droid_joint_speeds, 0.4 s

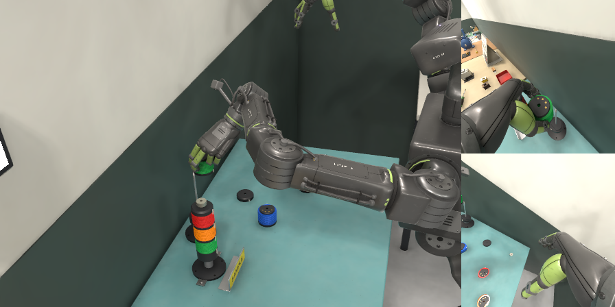R joints 155 47 -111 84 109 -92 34, 441 -278 1337, 0 0 -100, 100 0 0, 96, tips 15 -12 123, 21 106 124, 4 106 125, -13 107 122, -28 104 102. L joints 105 21 -96 81 61 -103 140, 618 151 1082, 42 -9 -90, -22 -97 -1, 50, tips 15 -13 124, 23 -78 125, 6 -78 125, -10 -43 56, -22 -42 51. Torso joints 402. Base. Camera 20 1106 1798, 40 -75 -53, -90 -44 -6

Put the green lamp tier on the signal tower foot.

[0.01, 0.00, 0.00, 0.01, 0.00, 0.00, 0.00, 0.00, 0.000, 0.000, 0.000, 0.000, 0.000, 0.000, 0.000, 0.000, 0.000, 0.000, 0.000, 0.000, 0.000, 0.000, 0.000, -0.10, -0.23, -0.01, -0.52, -0.06, 0.15, -0.23, 0.64, 0.000, 0.000, 0.000, 0.000, 0.000, 0.000, 0.000, 0.000, 0.000, 0.000, 0.000, 0.000, 0.000, 0.000, 0.000, 0.000, 0.000, 0.000, 0.000]
